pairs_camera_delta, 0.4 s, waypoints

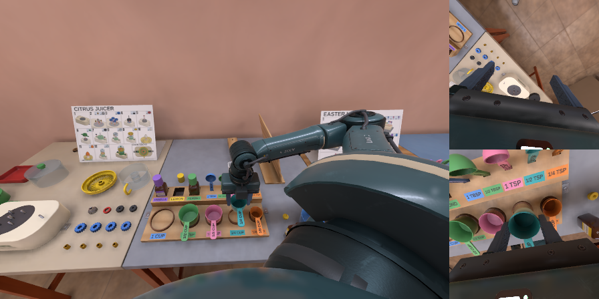R 48 179 516, 1 79 61, 100 -2 2, 55. L -505 128 104, 1 79 61, -77 39 -50, 110. Base. Head -40 38. Camera 566, 0 -79 -61

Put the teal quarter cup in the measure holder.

R: position x=-6 y=+34 z=+20 rotation rx=-0.2 ry=-0.2 rz=+0.2 grip=-10 | L: position x=+0 y=+0 z=+0 | base forward=+0 left=+0 turn_left=+0.0 | head pan=+0.1 tilt=+0.0
